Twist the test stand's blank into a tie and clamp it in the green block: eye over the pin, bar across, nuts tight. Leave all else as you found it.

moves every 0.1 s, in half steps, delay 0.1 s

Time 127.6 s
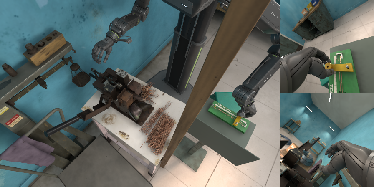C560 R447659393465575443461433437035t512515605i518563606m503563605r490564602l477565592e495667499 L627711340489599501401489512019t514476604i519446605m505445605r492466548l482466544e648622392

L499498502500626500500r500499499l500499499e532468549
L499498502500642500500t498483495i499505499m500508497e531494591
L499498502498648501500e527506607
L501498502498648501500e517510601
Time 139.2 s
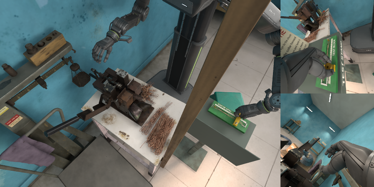C560 R447659393465574443461433437035t512515605i518563606m503563605r490564602l477565592e495667499 L627711341510599498597489477019t515477604i520447605m506444605r492464547l482465543e647628396

L498498494500452500500t499501500i500499500m500498500e508500529
L499498496500398500500t498501499i500498499m500497499
L499496498500368500500t498502499i500498499m500497500e514516598
L502496499498356501500t498504499i499494499m500496500r500501502l500501502e502534615
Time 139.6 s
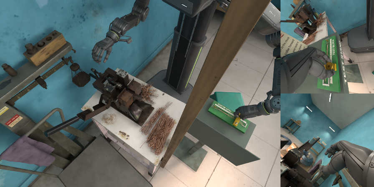C560 R447659393465574443461433437035t512515605i518563606m503563605r490564602l477565592e495667499 L627711340511599501599489503025t515480604i521444605m506442605r492464547l482465543e648629403

L502494501498354501500t498504500i499494500r500502505l500501505e489544619
L502496499498354501500r500500504l500501504e467558617
L502496499498354501500t499501501r500500503e448568605
L502498499496354501500r500500502l500500501
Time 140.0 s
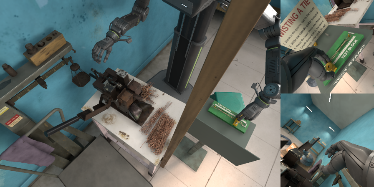C560 R447659393465574443461433437035t512515605i518563606m503563605r490564602l477565592e495667499 L627711340507599510565488575033t513484604i520438605m506438605r492465551l482467547e644637422

L502498499496352499500l500500501
L502498501498352499500i500500501r500500502l500500501e393594549
L502500501499352498500l500500501e418570518
L503500503499352498500r500500502l500500501e445546488
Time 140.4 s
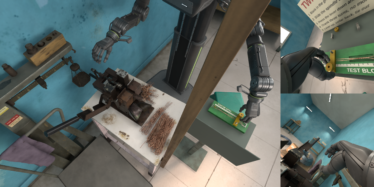C560 R447659393465574443461433437035t512515605i518563606m503563605r490564602l477565592e495667499 L627711340497599511487488598033t513484605i520438605m506438605r492466553l482467548e629651432

L502500501499352496500e453540465
L502498501499368496500t500494500i500506500m500505500l501501502e465530454
L501496496497404497500e497508451
L499492490496440499500t500494500i500507500m500505500e593432423
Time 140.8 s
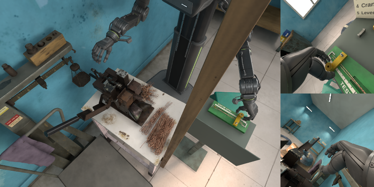C560 R447659393465574443461433437035t512515605i518563606m503563605r490564602l477565592e495667499 L627711340490599506420489559028t513481605i520441606m506441605r492466555l482467550e624656426

L500498500499462498500i500502500e647370392
L503502510504468499500t500494498i500503499m499502499l500500499e638356382
L504506515506470500500t501486496i499507498m499506498r500500498l500500498e589380391
L503502512504470501500t501481494i499510497m499510497l501500498e548410408
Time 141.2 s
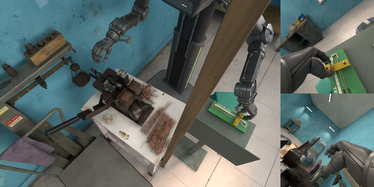C560 R447659393465574443461433437035t512515605i518563606m503563605r490564602l477565592e495667499 L627711339490599502408490538020t514477604i520446605m505444605r492466555l482468550e644637409

L503500510504470499500r500500498l501500498e527430422
L503498510504470499500t499483494m500510496r500500498l501500498e515444432
L505500509502470499500t498485495i499506498r500500498e507454440
L503500510502474501500t497487495i499505498m500510496r500500498l500500498e503462451
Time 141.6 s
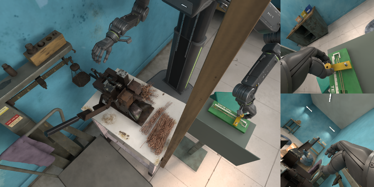C560 R447659393465575443461433437035t512515605i518563606m503563605r490564602l477565592e495667499 L627711340490599501403490521016t516475604i520449605m505444605r492466552l483468547e647627397

L502498508502482499500t496488496m499509497r500500498l500500498e500472463
L502498508502490499500i499504499m499508497r500500498e500482475
Lr500500498l500499498e499492488
Lt496487496r500500498
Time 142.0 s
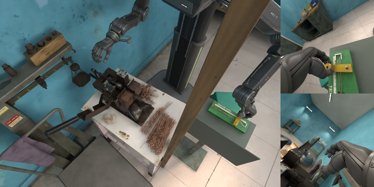C560 R447659393465575443461433437035t512515605i518563606m503563605r490564602l477565592e495667499 L627711339490599500401490511016t515475604i520449605m505444605r492466550l483467545e647623392

Lt495488496
hold
Lt495488497r499499499l500499499
L502500508502504499500
L502500508500542500500
L502500506500588500500t495489497i499503499m500507498r500499499l500499499
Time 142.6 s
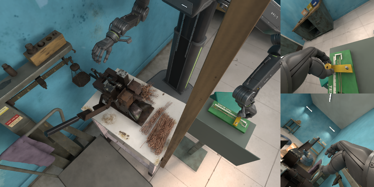C560 R447659393465575443461433437035t512515605i518563606m503563605r490564602l477565592e495667500 L627711339490599501401490512017t515476604i520449605m505444605r491465548l482466543e648622392

L500500506502626501500t494489497m500506498e532466551
L500500506502642499500t494490497i500502500r500499499e530492587
L502500506500646500500t494491497i500501499m500505498e525508607
L504500507498648499500e518508599
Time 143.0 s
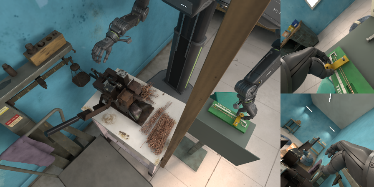C560 R447659393465575443461433437035t512515605i518563606m503563605r490564602l477565592e495667499 L626711340491599508430488571017t514476604i520449605m505444605r492464547l482465542e652619402

L505500505498640499500t495492498i499501500m500505499e511506578
L505500505498628499500t495490497i499502500m500506498e504506555
L507500502496618499500t495487496i499504499m499508498e502504531
L506500500496608499500t495488496m499507497e501500510
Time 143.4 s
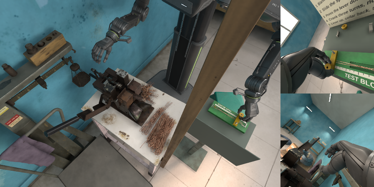C560 R447659393465574443461433437035t512515605i518563606m503563605r490564602l477565592e495667499 L626711341499599513500487599018t514476604i520448605m506444605r492464547l482465542e654619412

L508500500496602499500t495489497m499507498e501496489
L510500497496602499500i500503499e492518492
L507500496496610501500t494489497e477552500
L505500497497618503500e471562491
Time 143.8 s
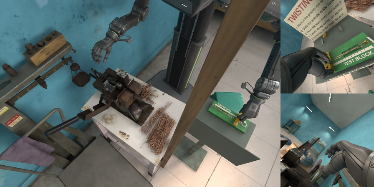C560 R447659393465574443461433437035t512515605i518563606m503563605r490564602l477565592e495667499 L626711341507599510556488582018t516476604i520448605m505444605r492464547l482465542e653622412

L503500495497630503500
L501500498499638502500t494490497m500506498
L499500496499646502500t495491497m500505498
L499498496499644502500t496493498i499503499m500504499
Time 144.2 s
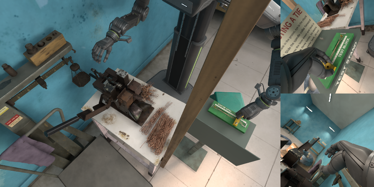C560 R447659393465574443461433437035t512515605i518563606m503563605r490564602l477565592e495667499 L627711341511599503596489524018t514477605i521447605m505444605r492464547l482465542e649628404

L499498496499608502500t499497500i500501500m500502500
Lt500499500i500499500m500499500
L498498494500484500500t500501500i500499500m500498500
L499498496500422500500i500498500m500497500e515500548
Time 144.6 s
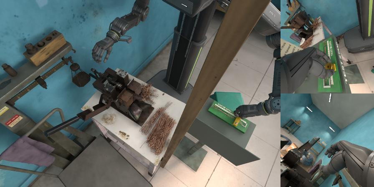C560 R447659393465574443461433437035t512515605i518563606m503563605r490564602l477565592e495667499 L627711341510599497595490469021t515478605i521446605m506444605r492464547l482465542e646628396

L499496498500378500500t499502500i500498500m500497500e518508584
L500494500500360500500t499504500i500495500m500495500r500500501l500500501e508526608
L502494499498356501500t499505499i499494500r500501503l500501503e494540618
L502496499498354501500r500503504l501503503e474556619
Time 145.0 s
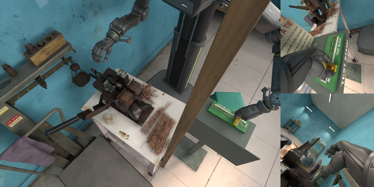C560 R447659393465574443461433437035t512515605i518563606m503563605r490564602l477565592e495667499 L627711340510599505594489533029t514482605i521441605m506439605r492464547l482465543e648631411

L502496499498354501500t499501500r500501505l500501503e459562610
L502498499498354501500
L501498498496354499500r500501503l500500502e409594585
L502498499498352499500r500500502e389602565
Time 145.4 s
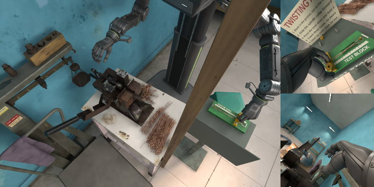C560 R447659393465574443461433437035t512515605i518563606m503563605r490564602l477565592e495667499 L627711340504599511538488592034t513484605i520438605m506438605r492466552l481466546e640642427

L502500501498352499500r500500502e402584535
L503500503499350498500l500500501e433556504
L503500503499352496500r500500502l500500501e452540476
L502500501499356496500t500496500i500502500m500502500r500500501l501500502e461534457
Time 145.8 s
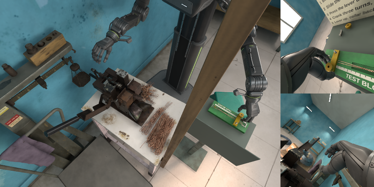C560 R447659393465574443461433437035t512515605i518563606m503563605r490564602l477565592e495667499 L627711340494599510457488589034t513484605i520438605m506438605r492466555l482467548e627654431

L502498501499386496500t500494500i500505500m500505500e469528454
L507488488495420497500t500494500e398560465
L503494497499450496500t500494500i500505500m500505500l500500501e306584471
L500500506502462499500t500497499e276578467
